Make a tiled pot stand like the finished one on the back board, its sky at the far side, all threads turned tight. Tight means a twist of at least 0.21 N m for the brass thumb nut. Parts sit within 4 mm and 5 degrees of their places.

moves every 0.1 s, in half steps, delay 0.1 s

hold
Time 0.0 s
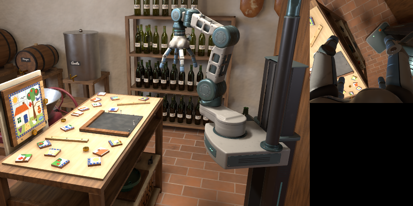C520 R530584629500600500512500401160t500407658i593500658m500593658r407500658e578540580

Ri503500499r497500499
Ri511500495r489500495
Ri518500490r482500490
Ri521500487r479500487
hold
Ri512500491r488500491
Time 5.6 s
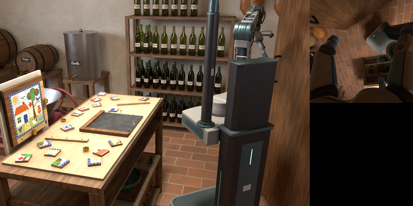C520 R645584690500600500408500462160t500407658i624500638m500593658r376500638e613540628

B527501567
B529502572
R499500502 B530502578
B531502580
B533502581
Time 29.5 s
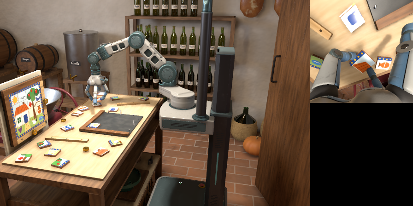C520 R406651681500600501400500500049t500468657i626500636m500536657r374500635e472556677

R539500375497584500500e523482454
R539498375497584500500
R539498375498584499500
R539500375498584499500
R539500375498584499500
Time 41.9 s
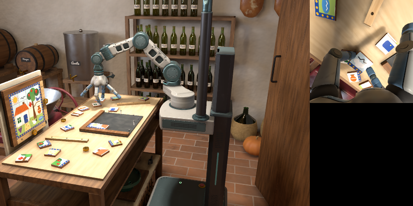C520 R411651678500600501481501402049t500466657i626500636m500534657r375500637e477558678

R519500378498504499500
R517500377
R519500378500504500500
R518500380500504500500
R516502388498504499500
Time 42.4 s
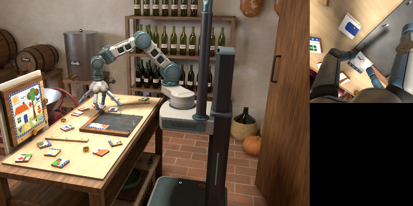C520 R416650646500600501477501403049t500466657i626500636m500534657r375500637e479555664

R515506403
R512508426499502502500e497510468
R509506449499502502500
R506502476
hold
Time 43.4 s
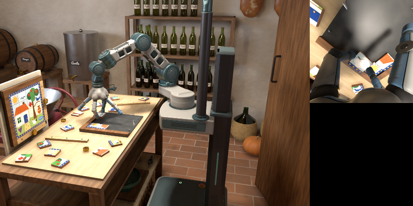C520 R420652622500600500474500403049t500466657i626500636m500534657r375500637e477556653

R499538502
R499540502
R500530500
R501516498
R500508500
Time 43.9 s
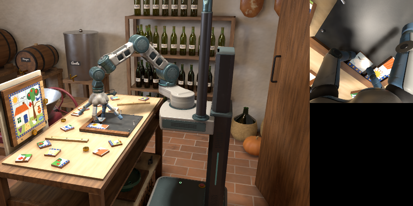C520 R420660622500600500474500403049t500466657i626500636m500534657r375500637e475559652

R494502501
R490500503
R492500504
hold
R499500502500500500500
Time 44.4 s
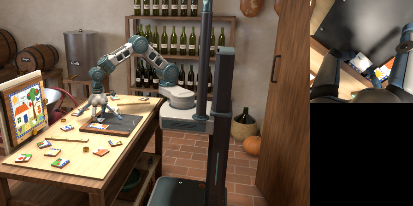C520 R419660622500600500475500403049t500466657i626500636m500534657r375500637e474560652

hold
Rt500510497m500482494r499500499
Rt500503499m500494498
R499498502t500499500m500501500r499500500
Rt500497500m500503500r499500500
R499498502499500502500t500495500m500505500r501500500
R500496503490500503500t500487500i499500501m500514500r502500501
R503492502479500504500t500489500i498500502m500512500r501500501
R503488500474500508500m500510500
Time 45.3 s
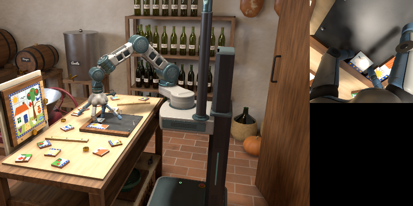C520 R418660622499600497475497403063t500458657i626500636m500540657r375500637e475559653

R499490494475500506500m500503500r500500501
R495494484485500503500
R492498474
R492500468497498500500
R491500470t500501500
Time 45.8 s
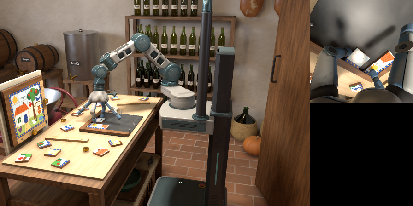C520 R417658619495598482475481405079t500451657i624500637m500549658r376500638e477558658

R491500475
R495500481
R497500488
R498500493
hold
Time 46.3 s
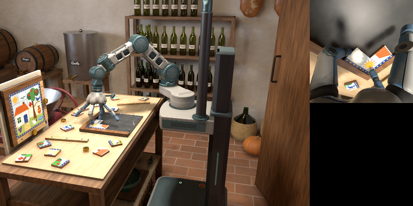C520 R416658613495598481476480405079t500450657i624500638m500549658r376500638e474559655

hold
Rt500503500
hold
R500500500500500500500t500504500
R502498507503500500500
R503494512506500499500t500504500
R504474511
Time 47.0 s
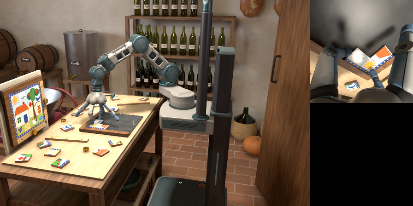C520 R416658614495598482475482405078t500452658i624500638m500549658r376500638e474559655

R502454504504500498500t500499500
R498440496511500496500
R496438489519500495500t500498500
R495442486522500494500e495500468
R497450488519500495500e492502468
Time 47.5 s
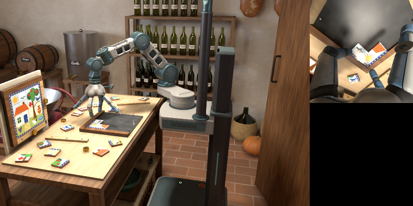C520 R416644614498600492475492403078t500452658i624500638m500549658r376500638e476555653

R501472493512500497500
hold
R501500498503500500500
R500498500
hold
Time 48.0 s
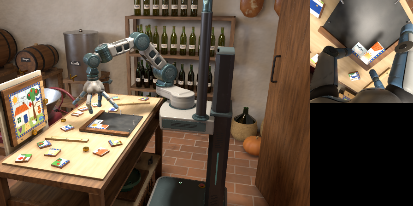C520 R416639613500600500475500403078t500452658i624500638m500549658r376500638e475555649

hold
B497500505
B493500515
B488500526
R501500498 B484499537
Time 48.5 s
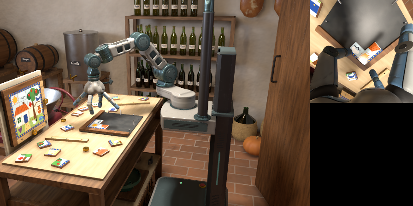C520 R418639608500600500478500403078t500452658i624500638m500549658r376500638e476555647

R501500498 B480499546
R502500497 B476499553
B472498559
R501498498 B468498566
B466498570
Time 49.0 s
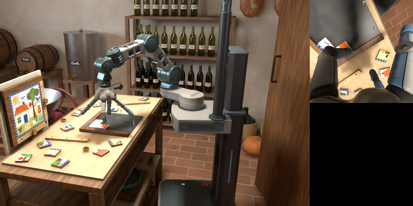C520 R440639580500600500498500400078t500452658i624500638m500549658r376500638e487555631

B465498574
B464497577
B463497578
R503500500 B464497576
B465497574
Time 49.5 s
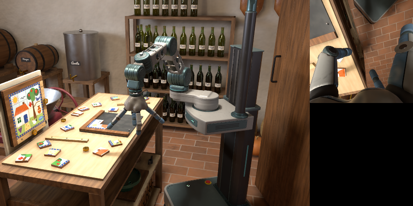C520 R481639547500600500527500404078t500452658i624500638m500549658r376500638e511555610

B466497571
B468498565
R499500502 B471498559
R496500502 B475498553
B479499546
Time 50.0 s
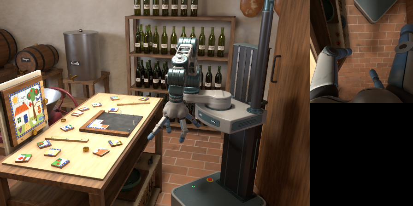C520 R523639530500600500551500414078t500452658i624500638m500549658r376500638e537555598

B482499536
B487499528
R497500500 B492499518
B497499508
R496500502 B505499508
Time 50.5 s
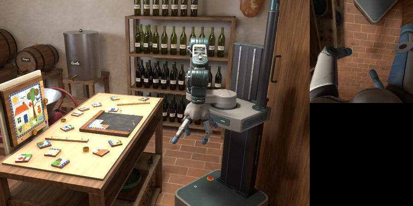C520 R542639526500600500560500420078t500452658i624500638m500549658r376500638e551555595

B515500519
R500502497 B526500535
B537501549
B546502560
R500502497 B553503569
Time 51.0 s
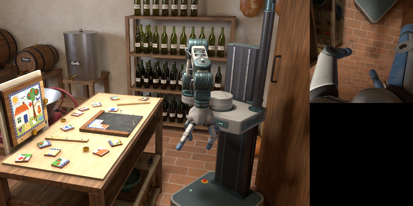C520 R545639512500600500568500427078t500452658i624500638m500549658r376500638e547555584

B557504574
R501500498 B560505576
B561505576
B560505572
B556504567
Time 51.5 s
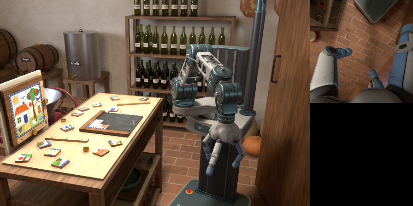C520 R562639476500600500585500448078t500452658i624500638m500549658r376500638e544555547

B549504559
B541503549
B532502536
B521502522
R498498503 B510501509
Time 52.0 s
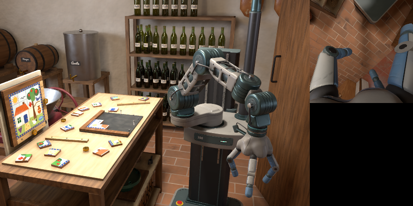C520 R579639454500600500594500466078t500452658i624500638m500549658r376500638e549555518

R498498503 B503501494
B503501478
B505501462
R497502498 B508501449
B510501439
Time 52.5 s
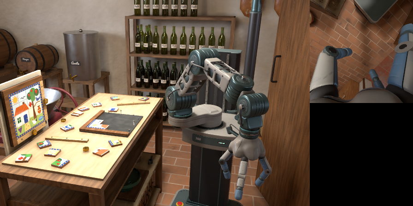C520 R568639451500600500591500459078t500452658i624500638m500549658r376500638e544555515

R497500500 B511500432
B511500430
B510500434
B509500442
B507500454
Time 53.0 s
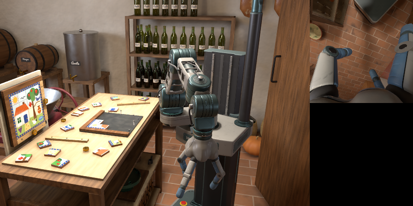C520 R531639450500600500579500438078t500452658i624500638m500549658r376500638e524555519

B505501469
R503498500 B503501487
B501501498
R504500498 B500501500
B501501498
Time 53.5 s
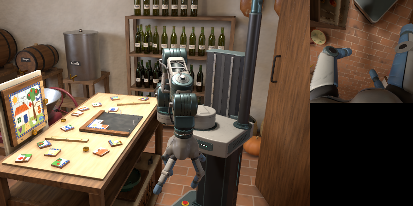C520 R520639452500600500574500432078t500452658i624500638m500549658r376500638e516555522

B501501495
B501501492
B501501491
B502501490
B502501488
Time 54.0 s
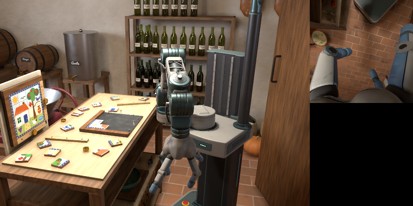C520 R517639453500600500572500431078t500452658i624500638m500549658r376500638e515555522

B502501486
B502501486
B503501485
B503501484
B503501483
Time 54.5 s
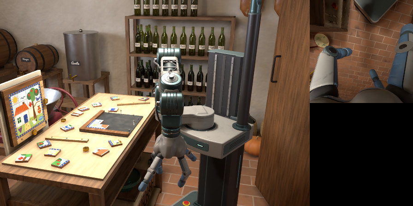C520 R509639454500600500568500427078t500452658i624500638m500549658r376500638e511555524

B503501483
B503501483
B503501482
B503501482
B503501483
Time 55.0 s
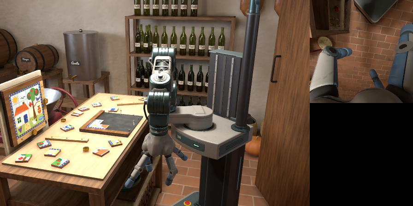C520 R500639457500600500563500423078t500452658i624500638m500549658r376500638e506555526

B503501483
B503501484
B503501484
B503501485
B502501486
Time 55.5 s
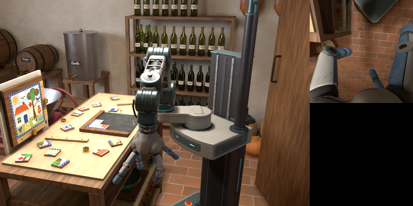C520 R491639460500600500558500419078t500452658i624500638m500549658r376500638e502555529

B502501487
B502501489
B502501490
B502501491
B501501493
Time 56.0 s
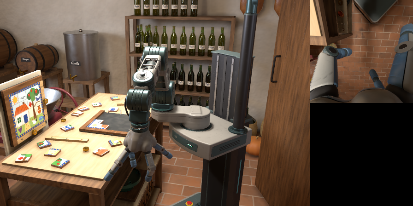C520 R485639463500600500554500416078t500452658i624500638m500549658r376500638e498555531

B501501494
B501501497
B501501498
hold
B500501499
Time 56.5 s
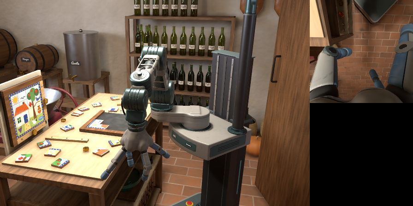C520 R482639464500600500553500415078t500452658i624500638m500549658r376500638e497555532

B500501498
B500501497
B500501495
B501501494
B501501493
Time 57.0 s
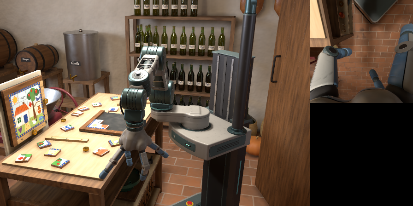C520 R481639465500600500552500414078t500452658i624500638m500549658r376500638e496555533

B501501491
B501501491
B501501492
B501501492
B501501493
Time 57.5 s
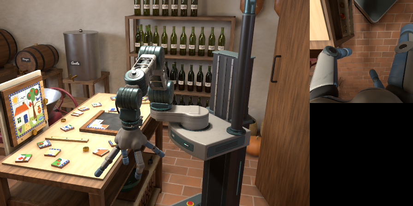C520 R477639467500600500549500413078t500452658i624500638m500549658r376500638e494555534

B501501494
B501501496
B501501497
hold
hold
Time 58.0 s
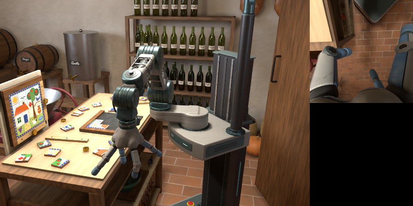C520 R474639468500600500548500412078t500452658i624500638m500549658r376500638e493555535

hold
hold
B500500500
hold
hold
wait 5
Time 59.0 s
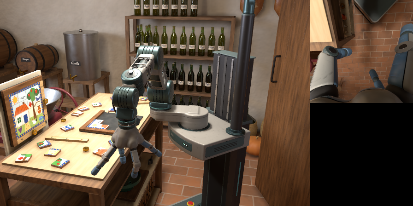C520 R474639469500600500548500412078t500452658i624500638m500549658r376500638e493555536

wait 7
B496500497
B485500489
B471500481
B458500477
B449500473
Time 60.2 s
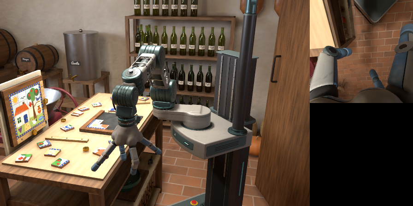C520 R474640476500600500543500410078t500452658i624500638m500549658r376500638e497555542

R502500501 B446501467
B448501467
R497500500 B455500472
B466499480
B480499488
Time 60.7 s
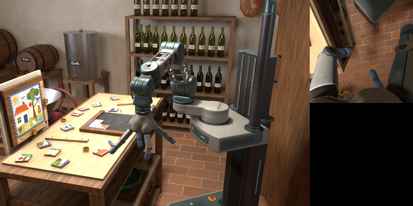C520 R488639500500600500531500405078t500452658i624500638m500549658r376500638e518555562

R498502499 B496499499
B509499514
B518499530
R500500497 B526500544
B532500555
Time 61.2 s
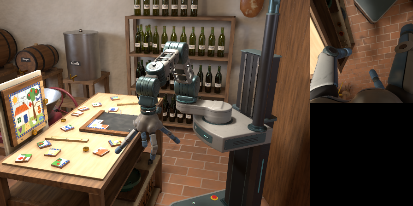C520 R492639497500600500534500406078t500452658i624500638m500549658r376500638e520555560

R500502497 B534501561
B534501563
B531501558
B526500546
B518500532
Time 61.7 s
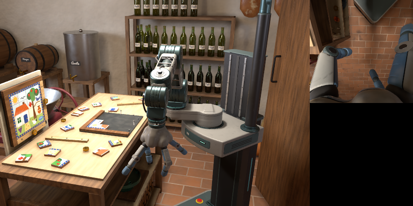C520 R500639468500600500554500416078t500452658i624500638m500549658r376500638e513555536

B508499515
R500498503 B503499500
B503499486
B505499475
R496500499 B507499465
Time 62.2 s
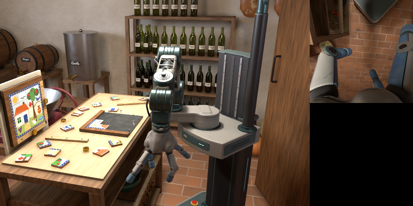C520 R501639462500600500558500419078t500452658i624500638m500549658r376500638e511555531

R496500502 B510499458
B512499450
B514498443
B515498437
B516498433
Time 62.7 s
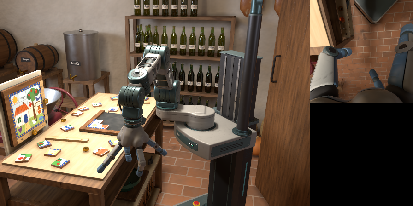C520 R479639471500600500545500411078t500452658i624500638m500549658r376500638e498555539

B517498429
B518498425
R499500502 B519498424
B519498424
B518498426
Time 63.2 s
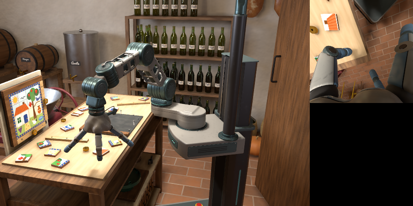C520 R440639500500600500515500401078t500452658i624500638m500549658r376500638e480555557

B517498428
B516498432
B515498437
B513498443
B511498450
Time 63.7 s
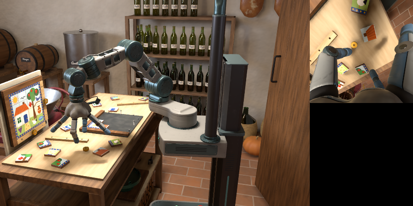C520 R414639535500600500488500401078t500452658i624500638m500549658r376500638e468555578

R501498498 B510498458
B508498466
B505498476
R502500497 B502499486
hold
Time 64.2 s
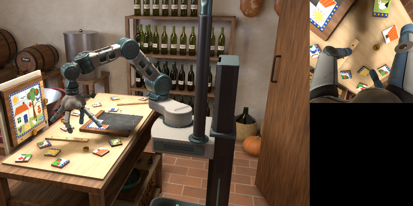C520 R404639556500600500473500404078t500452658i624500638m500549658r376500638e464555591

hold
hold
R494506478500502500500 B500500500
R490514451500504500500
R483524424500506500500
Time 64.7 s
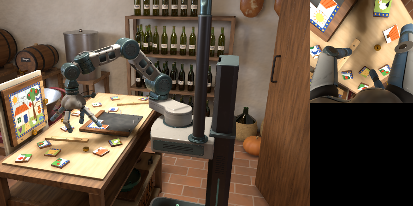C520 R404640555500600500472500404078t500452658i624500638m500549658r376500638e464555590

R479530407500508500500
R476532398500508500500
R477532393500508500500
R479530400499508502500
R482526412499508502500e471538437
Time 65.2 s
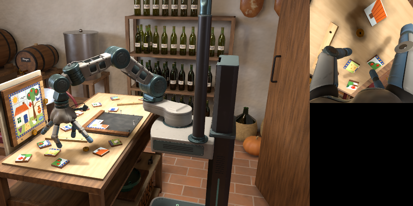C520 R398647530501600501466501406078t500452658i624500638m500549658r376500638e453563573

R485520435e478534453
R489514456499502502500
R494506478499502502500
hold
hold
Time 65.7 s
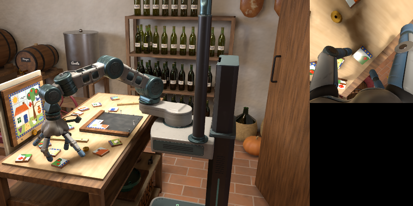C520 R395652515501600500461501408078t500452658i624500638m500549658r376500638e447571561

R502500501
R502504501t500505500m500495500
R500530500
R500554500t500505500m500495500
R500552500t500505500m500495500
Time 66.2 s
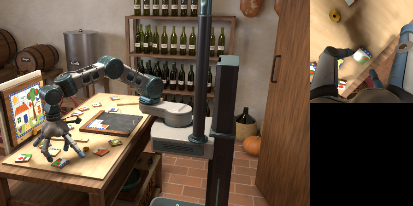C520 R395654515500600500461500408071t500455658i624500638m500546658r376500638e447571561

R502532501t500505500m500495500
R502516501t500505500m500495500
R500508500t500505500m500495500
R500504500t500505500m500495500
Rt500505500m500495500
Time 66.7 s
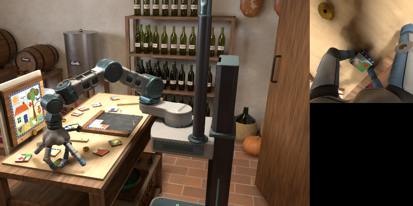C520 R395662515500600500461500408058t500462658i624500638m500539658r376500638e446574560

Rt500505500m500495500
Rt500502499m500498499
Rt500507497i497500503m500490496r502500501
Rt500512495i494500505m500481493r505500504
R500504500500502500500t500515494i493500506m500476490r507500506
Ri493500505m500477491r507500505
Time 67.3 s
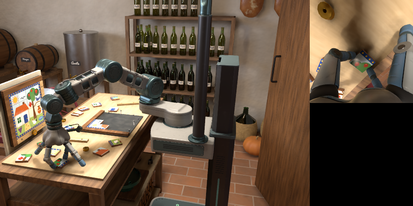C520 R395663515500600500461500408050t500466657i622500640m500535657r378500640e446574560

Ri493500505r507500505
Ri493500505r507500505
Rt500512496i507500494r493500494
Ri508500494r492500494
Ri508500493r492500493
